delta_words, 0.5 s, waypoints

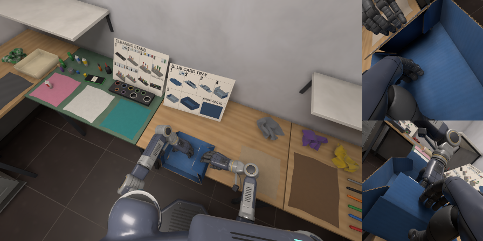R 191 926 264, -41 89 20, -80 -45 39, 51, tips 15 15 124, 21 83 126, 4 79 126, -12 80 122, -27 81 109. L 53 988 342, 1 100 1, -95 1 32, 87, tips 15 6 124, 21 -97 125, 5 -95 124, -13 -98 121, -28 -98 106. Base. Camera 1004, 4 86 50, 100 -5 0

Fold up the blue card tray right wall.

R left 1 down 5 away 2 tipnear 2 tipright 4 close 3t500499500i500494499m500501499r500500500l500500500 L left 2 down 18 near 1 tipleft 1 close 3t500497501i500501501m499498501r500500500l500500500 B500500500
